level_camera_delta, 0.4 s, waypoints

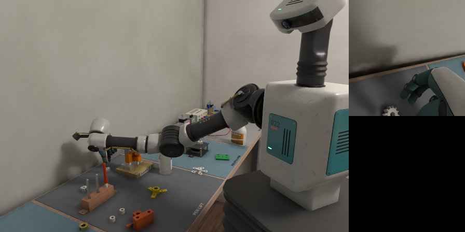R -319 522 1117, 9 100 1, -14 0 99, 39, tips 15 20 124, 24 73 126, 6 74 125, -10 40 66, -21 39 60. Base. Camera 567, 0 26 96, 100 1 0

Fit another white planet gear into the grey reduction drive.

R499529499501501500501t500500500i500501500m500500500r500500500l500500500 B500500500
